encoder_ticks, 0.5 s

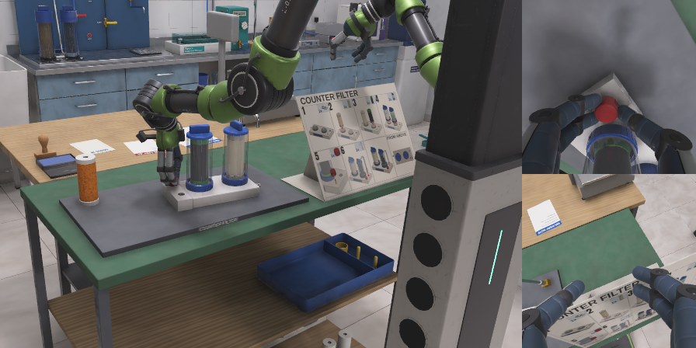R joints 12 -4 136 37 -93 97, 512 -247 367, 55 -16 -82, -28 -96 0, 55, tips 0 -37 145, 12 35 146, -12 35 146. L joints 15 17 64 39 -70 110, 575 278 66, -9 -5 -99, 67 -74 -2, 17, tips 0 17 145, 12 -17 147, -12 -18 146. Torso joints 835. Base. Camera -613 861 605, 75 -55 -37, -58 -82 4
2180,2003,3593,2473,991,3153,55,0,-37,145,12,35,146,-12,35,146,2214,2244,2777,2492,1249,3296,17,0,17,145,12,-17,147,-12,-18,146,835,0,0,2048

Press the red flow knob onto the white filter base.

2178,2006,3589,2472,992,3154,55,0,-38,145,12,35,147,-12,35,146,2215,2260,2719,2502,1281,3268,0,0,-3,136,12,0,140,-12,-2,140,834,0,0,2048
